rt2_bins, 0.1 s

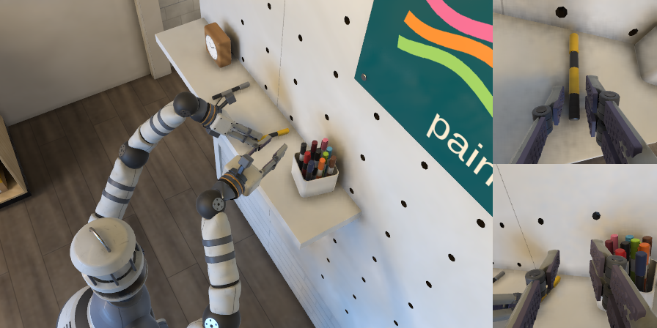R 523 29 1407, 93 36 -8, 34 -92 -18, 36. L 556 189 1266, 70 -36 -62, -14 -92 38, 25. Camera 118 -564 2330, 28 51 -81, 87 -49 0

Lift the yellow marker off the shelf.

0 128 128 128 128 128 128 178 128 128 126 128 128 128 239
